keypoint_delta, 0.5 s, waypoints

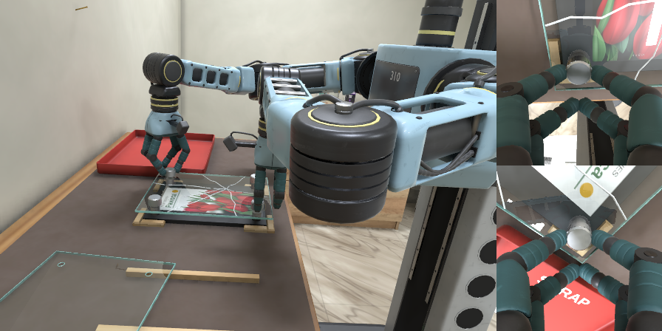R -174 299 758, 0 100 1, -76 1 -65, 19, tips 19 -17 131, 19 18 131, -19 6 127, -19 -6 127. L 58 299 605, 0 100 0, 6 0 100, 19, tips 18 17 131, 19 -18 131, -19 -6 127, -19 6 127. Base. Camera 1118, 2 35 94, 100 -7 0

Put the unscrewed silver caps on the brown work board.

R494500478461500497539500503t499511497i500486494m500497499r500502499 L488500518475500469525500531t501490497i500515495m500503499r500497499 B500500500
